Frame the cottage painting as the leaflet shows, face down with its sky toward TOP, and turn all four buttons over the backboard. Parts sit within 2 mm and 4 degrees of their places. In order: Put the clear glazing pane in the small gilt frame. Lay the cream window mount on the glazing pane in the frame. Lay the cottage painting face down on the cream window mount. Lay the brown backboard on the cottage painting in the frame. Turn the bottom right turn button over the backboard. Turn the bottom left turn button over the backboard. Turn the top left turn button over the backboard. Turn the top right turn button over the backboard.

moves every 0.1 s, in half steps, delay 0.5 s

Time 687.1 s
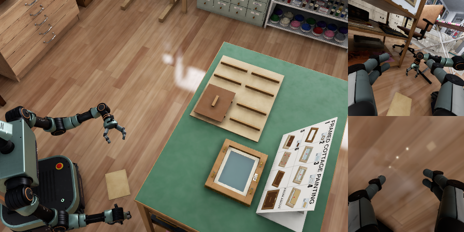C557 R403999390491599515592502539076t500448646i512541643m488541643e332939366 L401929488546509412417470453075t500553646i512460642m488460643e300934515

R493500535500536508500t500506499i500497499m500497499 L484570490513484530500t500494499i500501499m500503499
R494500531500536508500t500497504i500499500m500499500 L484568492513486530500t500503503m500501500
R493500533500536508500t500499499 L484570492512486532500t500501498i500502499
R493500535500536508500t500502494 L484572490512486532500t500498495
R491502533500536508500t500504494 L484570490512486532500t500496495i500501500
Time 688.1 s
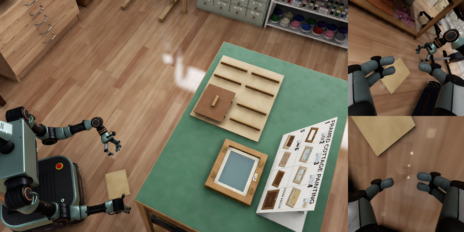C557 R399999409487597522595519473043t500468631i512528630m488529630e333939376 L392969484549556433460447426044t500532631i512471630m488472631e288941502

R491500535500536508500 L486570490514484533500
R493500533500536508500 L484572490513486530500
R493500533500536508500 L486570490513486530500
R493500533500536508500 L487568493513486530500
R491500533500536508500 L487560493511486528500
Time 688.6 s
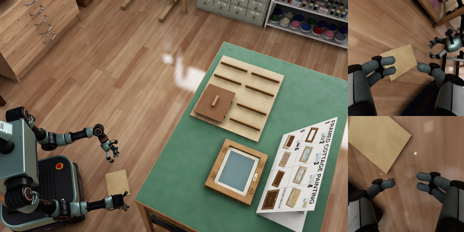C557 R397999418487596526578526443041t500470630i512528630m488528630e332939381 L388990482538576447487448416040t500530629i512472630m488473630e289942492

R491500533500536508500 L489556493510488525500
R492500529500532508500 L491544494507490519500
R493500527500528508500 L493534496507492514500
R494500523500522506500 L494520498506496510500
R495500517499518504500
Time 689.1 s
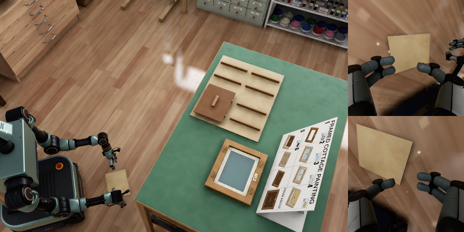C557 R395999427489595530552531421041t500470630i512528630m488529630e330939386 L384999480520590461513458410041t500530629i512471630m488472630e296940485

R497500510499512502500 L501500498
R499498504
hold
hold
hold
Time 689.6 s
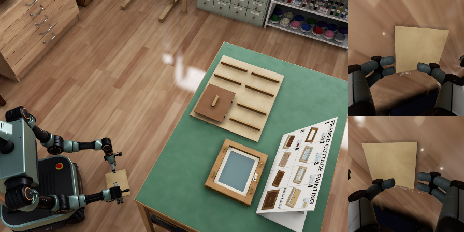C557 R394999435490594533528534410041t500470630i512528630m488529630e329939390 L381999479509594467524466409041t500530629i512471630m488472630e302938484

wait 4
L502498501
hold
hold
R500502500 L500502500
R497522503 L501522498
R495544505 L502542494
R494552507 L500552492
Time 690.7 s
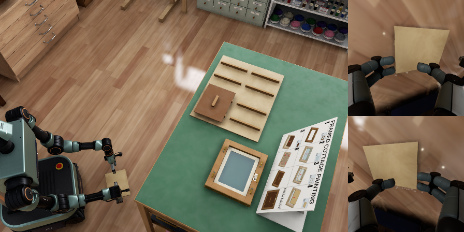C557 R393999436491594533524534409041t500470630i512528630m488529630e328939390 L382999479509594467524466409041t500530629i512471630m488472630e303938484

R497552505 L500550492
R495542505 L500540494500500500500
R497526503 L499526496
R499512502 L501514498
R498504499
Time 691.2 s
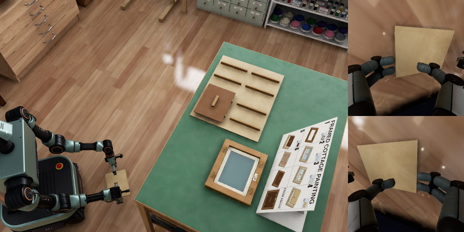C557 R393999436491594533524534409041t500470630i512528630m488529630e330938391 L382999478509594467524466409041t500530629i512471630m488472630e305937485

hold
hold
hold
L498500499
L498502499
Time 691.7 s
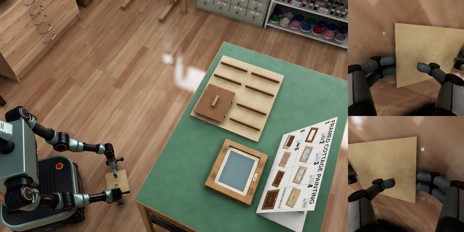C557 R392999437491594533524534409041t500470630i512528630m488529630e336935392 L382999477509594467524466409041t500530629i512471630m488472630e312933487

L500502500
L500502500
L500502500
L499502502
L499502502
L500502500
L500502500
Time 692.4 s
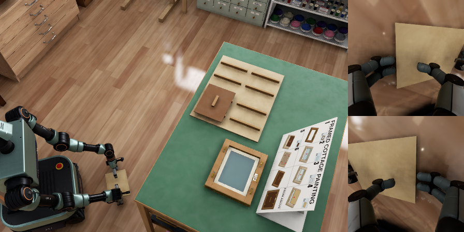C557 R392999437491594533524534409041t500470630i512528630m488529630e336935392 L382999477509594467524466409041t500530629i512471630m488472630e313933487

L500498500i500500501
Lm500499501
hold
hold
hold
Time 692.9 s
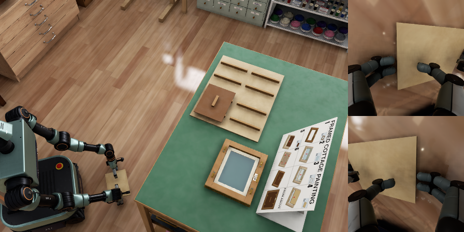C557 R392999437491594533524534409041t500470630i512528630m488529630e336935392 L382999477509594467524466409041t500530629i512471630m488472630e314932488

Li500500501
Lm500499500
R500500500
R500502500
R500502500
R500502500
R500502500 Li500499501m500499501
R500502500
R498504499
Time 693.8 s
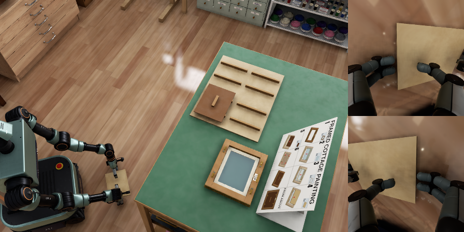C557 R392999437491594533524534409041t500470630i512528630m488529630e336935392 L382999477509594467524466409041t500530629i512472631m488472630e314933488

R500504500
R500498500i500501501 L500498500
Rm500501501 Li500499500
Lm500499500
hold
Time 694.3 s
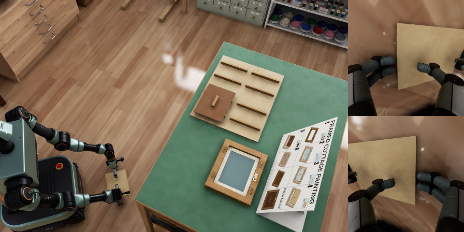C557 R392999437491594533524534409041t500470630i512528630m488529630e338935393 L382999477509594468524466409041t500530629i512472631m488471631e314933488

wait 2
R498498501 L501498498
R497498505 L502498494
R496498507 L502498492
R498498508 L502498492
hold
Li500501500m500501500
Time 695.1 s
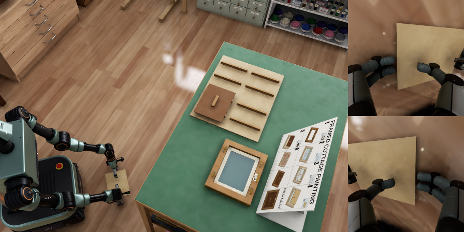C557 R392999437491594533524534409041t500471630i512528630m488529630e338935393 L382999477509594467524466409041t500530629i512471631m488471631e314933488

Li500501500
hold
hold
R499500502 L499498498
Rm500499500
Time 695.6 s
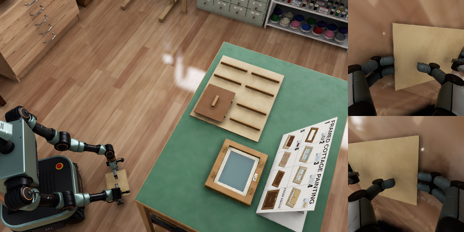C557 R392999439491594533524534409041t500471630i512529631m488529631e337935393 L383999476509594467524466409042t500530629i512471631m488471631e315932487

R497500503 L499500496i500501500
L501500496m500501500
hold
Li500502500
hold
Lm500502500
Ri500499500
R498500506m500498500
L500498494
R497498505
R496498507
Ri500498500 L502498492
Rm500497500 Li500503499
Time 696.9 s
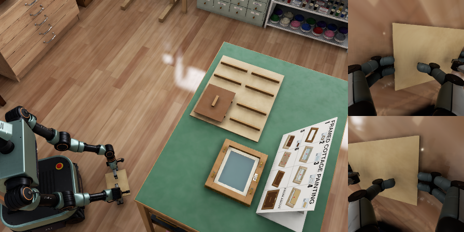C557 R392999439491594533525534409042t500471630i512529631m488529631e337935393 L383999476509594468525466409042t500530629i512471631m488471631e315932487

hold
Ri500497500m500496500 Lm500503499
L500498494
R497496505i500496500 L500494494i500504499m500504499
R497490505m500495500 L500490494
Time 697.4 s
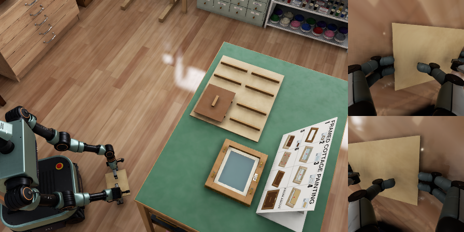C557 R392999439491594532525534409043t500471630i512530631m488530631e337935394 L383999476509594468524467409042t500530629i512470631m488470631e315932487

R498484506 L503484495
R500480506i500495499m500495499 L503480495i500505499
R506478508m500495498 L507476496
R512476509 L514476495m500505499
R518476511m500494498 L521476497
R519476513 L525476498
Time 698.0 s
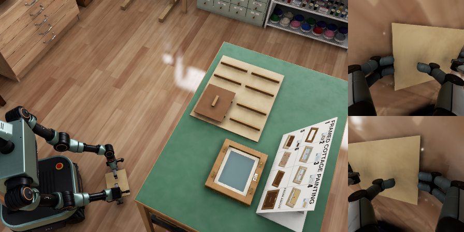C557 R391999439491594533524534409042t500471630i512530631m488530632e336935393 L382999476509594468524467409042t500530629i512470631m488470631e313933487

R517480513i500495498 L523478500i500506499
R517482513m500494498 L519480499
R512484509 L516484496m500505499
R508486508 L512488495m500506499
L508492494
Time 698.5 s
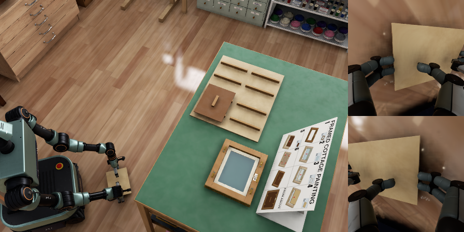C557 R395999440491594533525534409042t500471630i512530631m488530631e336935393 L386999477509594468524467409042t500530629i512470631m488470631e313933486

hold
R500496508i500495498
Li500506498
Rm500494498
hold
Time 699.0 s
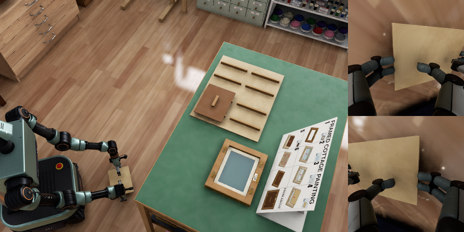C557 R399999441491594533524534409041t500471630i512529631m488529631e339934394 L389999478509594468524467409042t500530629i512471631m488471631e316932487

hold
R500492506i500495499 L504490491
R502486507 L508486492
R506480508 L513480491
R508478508502502501500 L517476492500502500500
R512472509 L519470493
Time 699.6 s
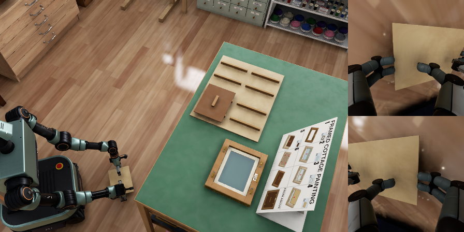C557 R399999441491594532524534409041t500471630i512529630m488529630e339934394 L390999478509594468524467409041t500530629i512471631m488471631e316931487

R512468509502502501500 L520466493498502499500m500505498
R516460510500502500500 L524462494498504499500
R518456511500504500500 L526456495
R522452512502504501500 L528452495498504499500
R522450510 L533450494
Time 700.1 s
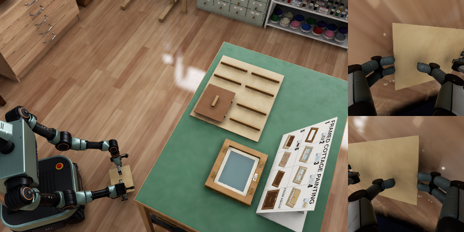C557 R401999441492594533524534409041t500471630i512529630m488529630e339934394 L392999478508595468524467409041t500530629i512471631m488471631e317931487

R524446511502504501500m500494499 L535446495498504499500
R524446511 L531446494498504499500
R524444511502504501500 L529444493498504499500
R522444510i500495499 L531442494498504499500
R518444509502504501500m500494499 L529442493498504499500
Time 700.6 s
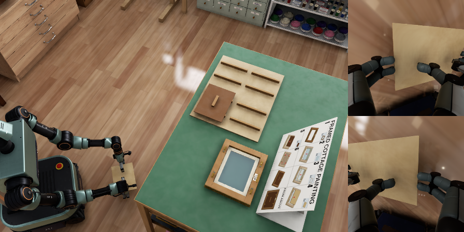C557 R406999442492594533521534408041t500471630i512529630m488529630e340933395 L398999479507594468521467408041t500530629i512471630m488471630e320929487

R519442507 L525442492498504499500
R517440507502504501500 L523442492498504499500
R515440506 L523440492498504499500m500505499
R514440508502504501500 L521440491498506499500i500505499
R514440508 L521440491
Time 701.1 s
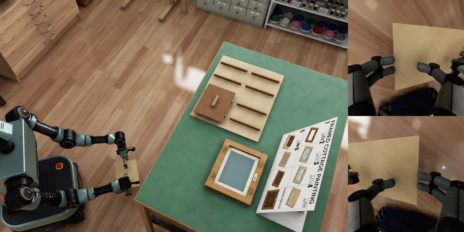C557 R413998442493594533518534408041t500471630i512529631m488529631e342932395 L406998480507594468518467407041t500530629i512471630m488471630e325925487

R513438507502504501500 L521440491500504500500
R511440505500504500500 L519442491500504500500
R513440506500504500500m500494498 L519440491498506499500
R513440506 L519440491
R511444505502502501500 L517444490498504499500
